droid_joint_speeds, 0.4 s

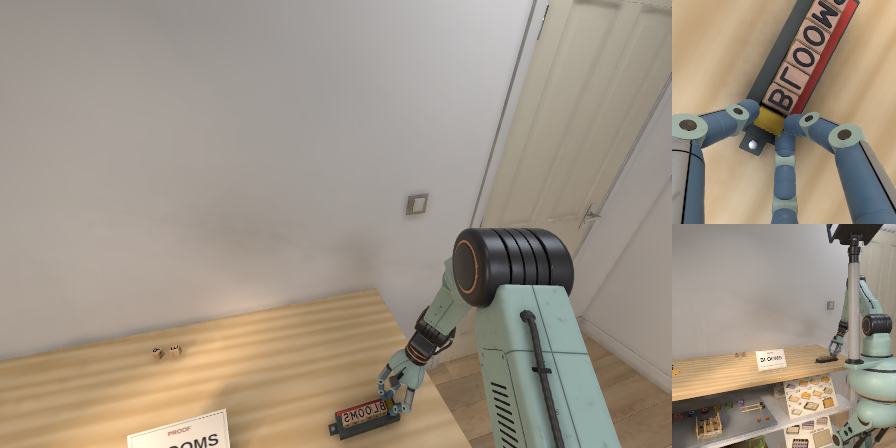R joints 20 37 114 39 43 -54, 386 -44 844, -7 44 -90, 100 3 -7, 16, tips 0 -31 148, 6 5 145, -7 5 146. Torso joints 285. Base. Camera 61 187 1566, 86 -22 -46, -25 -97 0

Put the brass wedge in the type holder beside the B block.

[0.00, 0.01, 0.00, 0.00, -0.01, 0.00, 0.99, 0.000, 0.003, 0.000, 0.004, 0.004, 0.002, -0.003, 0.004, 0.003, 0.000, 0.000, 0.000, 0.000]
